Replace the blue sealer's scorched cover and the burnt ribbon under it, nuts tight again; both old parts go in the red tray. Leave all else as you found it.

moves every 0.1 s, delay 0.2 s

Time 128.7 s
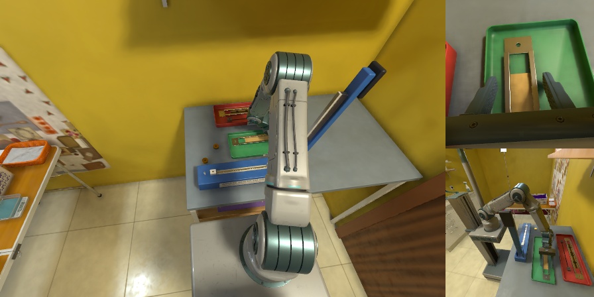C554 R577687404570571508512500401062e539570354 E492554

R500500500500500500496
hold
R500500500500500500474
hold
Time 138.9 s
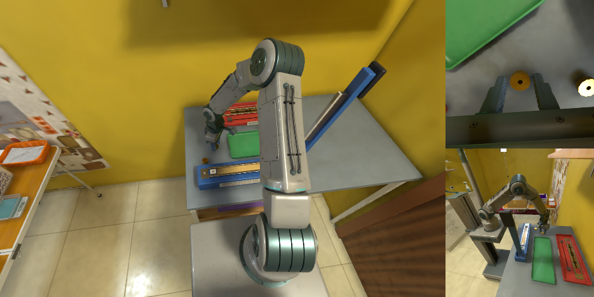C554 R492689389500600500463500407025e529560349 E492554

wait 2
R500497500
R500493500
R501486500
R501483500
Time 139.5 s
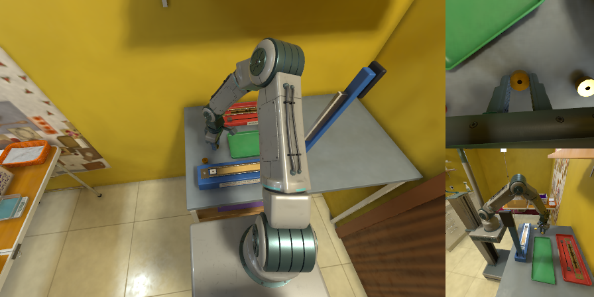C554 R492688389500600500463500407025e529559348 E492554

R500484500
R500489500
hold
hold
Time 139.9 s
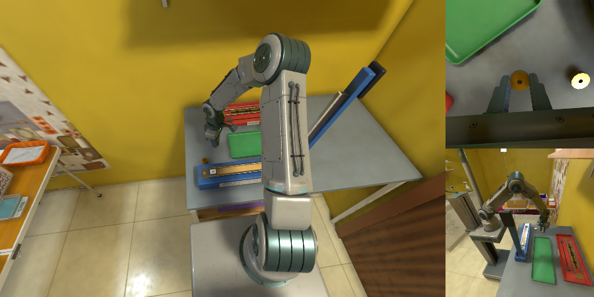C554 R492682389500600500463500407025e531556346 E492554

R500500500
hold
R501499499
R509496494
R519491488
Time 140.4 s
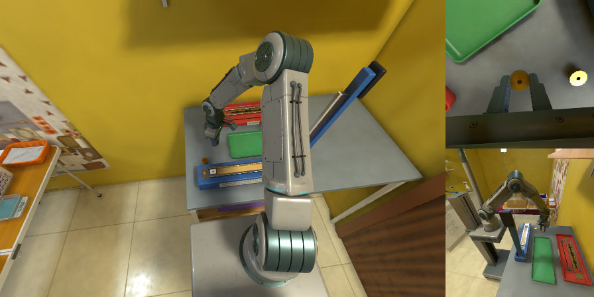C554 R492681389500600500463500407025e531555345 E492554

R531484479
R540480473
R544478470
R545479469
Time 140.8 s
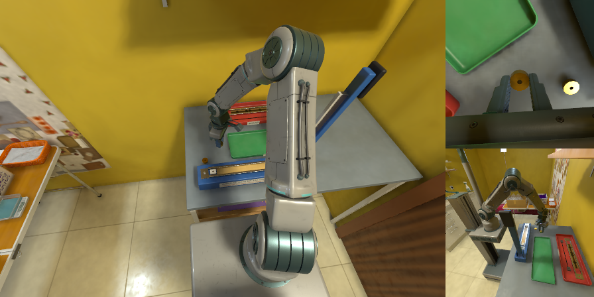C554 R501677382500600500463500407025e538547338 E492554

R545481470
R546484470499500500500
R548488472
R550493473
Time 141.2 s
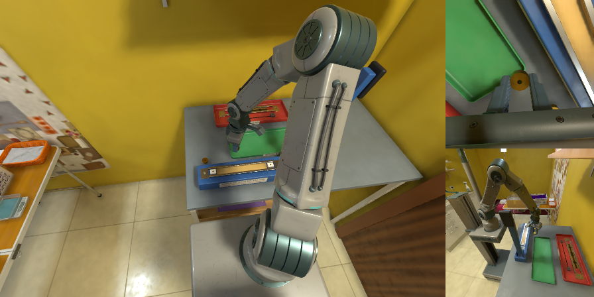C554 R519668370500600501463501407025e548537324 E492554

R549498475e525491475
R548501476
R542501481
R535500485
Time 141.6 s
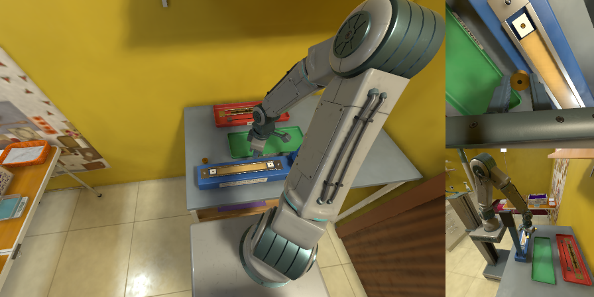C554 R539666359500600500463500407025e557533313 E492554

R525500490
R517500494
R509500498
hold
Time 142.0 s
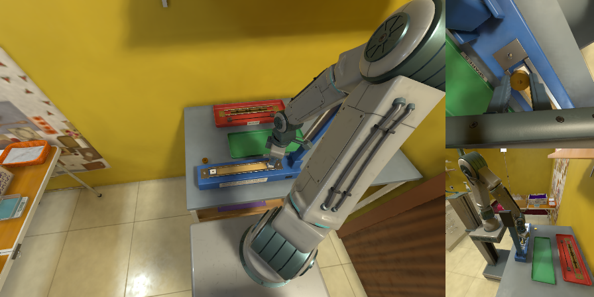C554 R552666353500600500463500407025e562532308 E492554

R500500500
hold
hold
R502500501
R506500502
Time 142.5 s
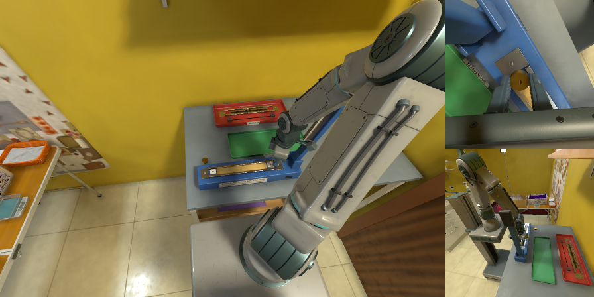C554 R554666353500600500463500407025e562532308 E492554

R510501503
R511503503
R508505503
R503506502
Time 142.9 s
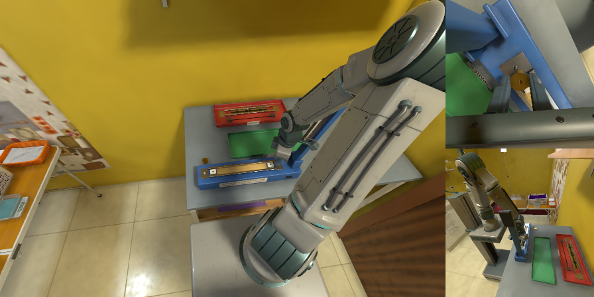C554 R557667354500600500463500407025e564533308 E492554

R500508501
R500508500
R500507500
R500505500500502500500
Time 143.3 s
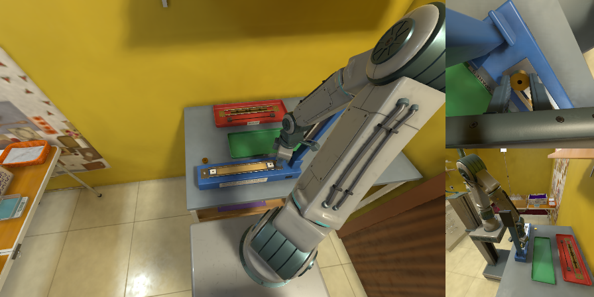C554 R558670354500600500463500407025e566534311 E492554

R500503500500512500500
R500501500501524500500
R500501500500539500500
R500501500500550500500
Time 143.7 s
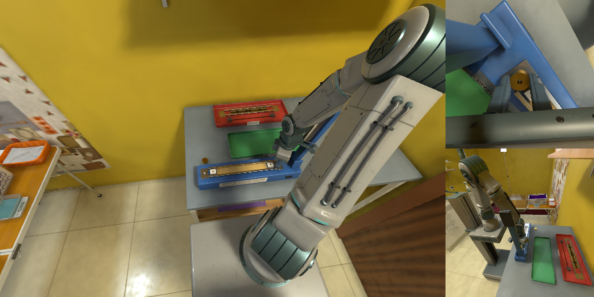C554 R558671354500600500449500414025e564535313 E492554

R500501500500555500500
R500501500500556500500
R499501500500556500500
R499501500500556500500
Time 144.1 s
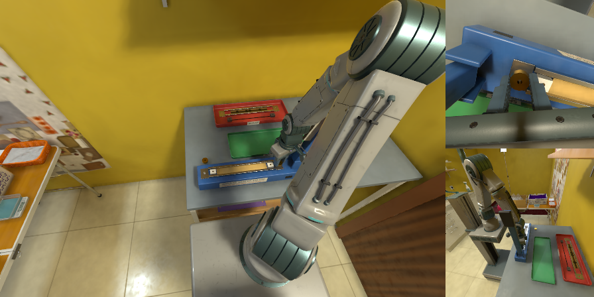C554 R558671354500600500405500470025e557533315 E492554

R499501500500556500500
R499501500500557500500
R499501500500557500500
R499501500500556500500
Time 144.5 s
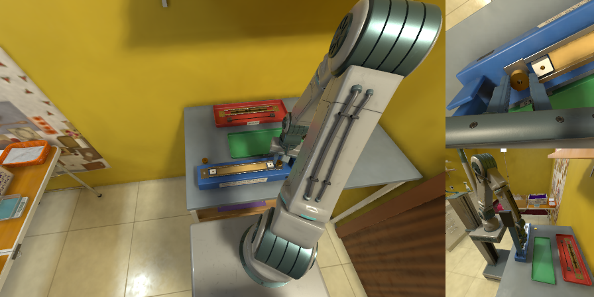C554 R558671354500600500416500555025e550533317 E492554

R499501500500556500500
R499501500500556500500e487500504
R498501500500556500500
R498501500500554500500
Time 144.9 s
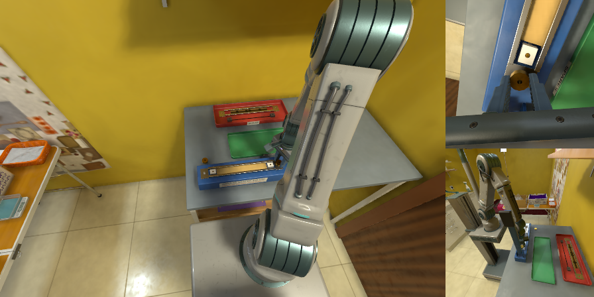C554 R559671354500600500479500598025e544533319 E492554

R498501500500546500500
R498501500500535500500
R498501501500520500500
R498501501500508500500
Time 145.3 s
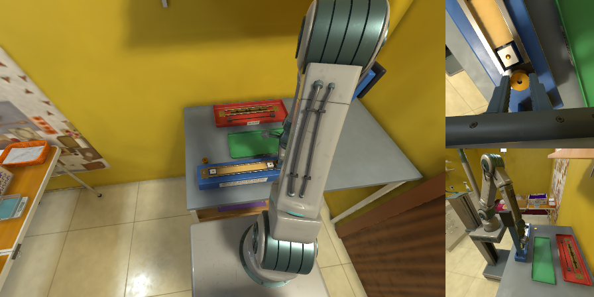C554 R558671354500600500533500594025e539533321 E492554

hold
hold
R498500501500488500511
R498500501500474500500
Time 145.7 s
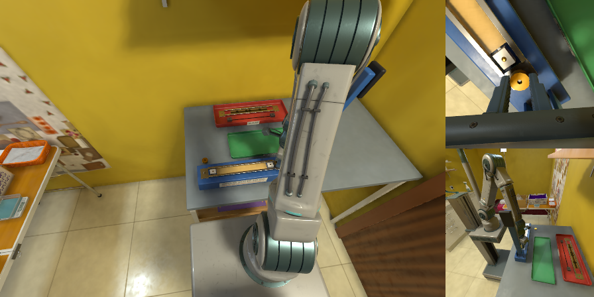C554 R558671354500600500540500592025e538533321 E492554

R500499500501460500500
R501498500500451501500
R500498500500446500500
R500500500500445500500
